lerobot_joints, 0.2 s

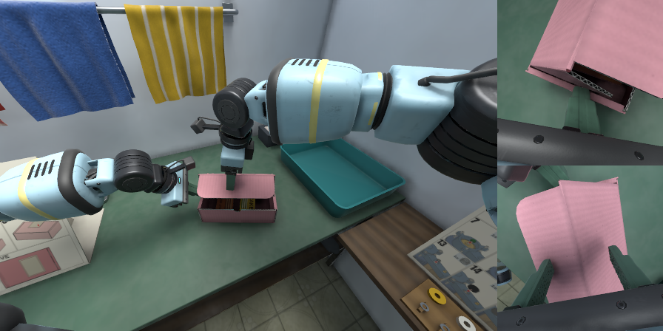R joints 139 -1 -105 75 109 -70 -23, 532 96 964, 12 15 -98, 99 9 14, 75. L joints 105 61 -84 119 68 -53 -16, 532 206 868, 44 -38 -81, -89 -29 -35, 0. Torso joints 373. Base. Head 7 41. Camera 208 10 1283, 75 9 -66, 12 -99 0
{"right_j1.pos": 138.8, "right_j2.pos": -1.2, "right_j3.pos": -105.3, "right_j4.pos": 75.2, "right_j5.pos": 108.6, "right_j6.pos": -70.5, "right_j7.pos": -23.1, "right_grip.pos": 68, "left_j1.pos": 104.5, "left_j2.pos": 61.0, "left_j3.pos": -84.4, "left_j4.pos": 118.7, "left_j5.pos": 67.8, "left_j6.pos": -53.0, "left_j7.pos": -15.8, "left_grip.pos": 0, "t1.pos": 373.2, "forward.pos": 0.0, "left.pos": 0.0, "turn_left.pos": 0.0, "pan.pos": 6.9, "tilt.pos": 41.3}

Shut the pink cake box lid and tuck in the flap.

{"right_j1.pos": 137.8, "right_j2.pos": -1.2, "right_j3.pos": -106.5, "right_j4.pos": 76.1, "right_j5.pos": 106.2, "right_j6.pos": -68.2, "right_j7.pos": -21.9, "right_grip.pos": 63, "left_j1.pos": 104.1, "left_j2.pos": 60.5, "left_j3.pos": -84.9, "left_j4.pos": 118.0, "left_j5.pos": 67.5, "left_j6.pos": -53.2, "left_j7.pos": -15.8, "left_grip.pos": 0, "t1.pos": 373.1, "forward.pos": 0.0, "left.pos": 0.0, "turn_left.pos": 0.0, "pan.pos": 6.8, "tilt.pos": 41.3}
